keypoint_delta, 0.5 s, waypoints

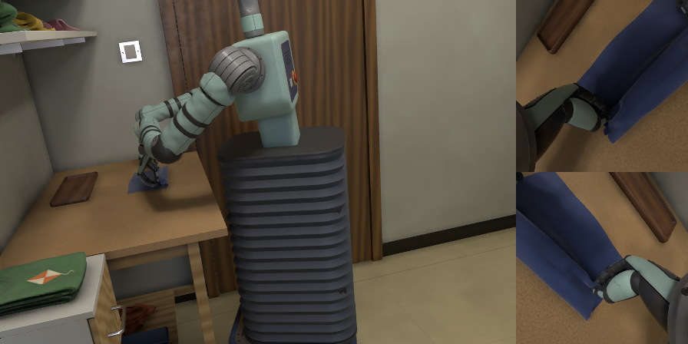R -470 513 1736, 46 88 10, -86 47 -19, 0, tips 14 37 103, 19 46 105, 3 43 104. L -423 514 1537, 46 88 10, 86 -47 18, 0, tips 15 -39 102, 19 -48 105, 3 -44 103. Base. Camera 534, -4 32 95, 99 11 0

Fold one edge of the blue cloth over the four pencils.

R500500500522488505478512495t499482502i499512501m500516502 L500500500522488505478512495t498519503i499489500m500486502
